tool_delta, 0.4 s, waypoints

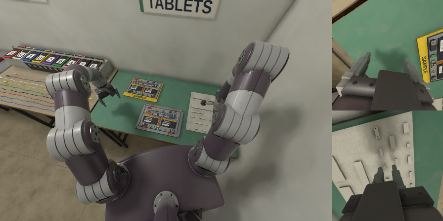R 308 666 348, 14 99 -3, -24 1 -97, 26. L -363 636 471, 0 100 1, 75 -1 67, 94. Base. Camera 723, 0 85 52, 100 0 0

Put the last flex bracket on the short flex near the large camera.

R598488519500506500500 L500500500 B500500500
